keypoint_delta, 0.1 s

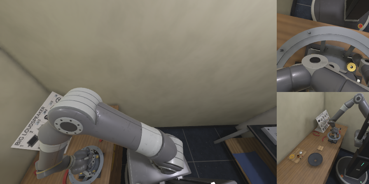R -291 783 67, 37 92 12, 20 5 -98, 15, tips 0 30 123, 30 -53 61, 0 69 183, -30 -55 58. Base. Camera 865, 0 75 66, 100 0 0

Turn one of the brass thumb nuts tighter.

R498509494499501504501501495t500499501i500501500m500500500r500501500 B500500500
